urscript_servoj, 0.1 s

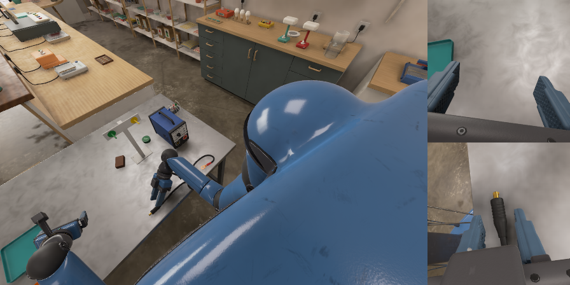R joints -2 6 89 48 -103 -71, 427 -38 850, -21 72 -66, 95 -1 -31, 40. L joints 1 -4 124 0 -71 158, 550 225 976, 74 2 -67, -24 -93 -29, 94. Torso joints 701. Base. Camera 79 -55 1618, 39 -44 -81, -75 -66 0
servoj([-0.0427, 0.1036, 1.5519, 0.8451, -1.8048, -1.2434]) # right
rq_move(147) # right
servoj([0.0156, -0.0775, 2.1643, -0.0080, -1.2469, 2.7520]) # left
rq_move(0) # left
set_torso([0.701])
set_base([0.000, 0.000, 0.0000])

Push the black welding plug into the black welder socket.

servoj([-0.0787, 0.1007, 1.5200, 0.8417, -1.7615, -1.2513]) # right
rq_move(180) # right
set_base([0.000, 0.000, -0.0001])
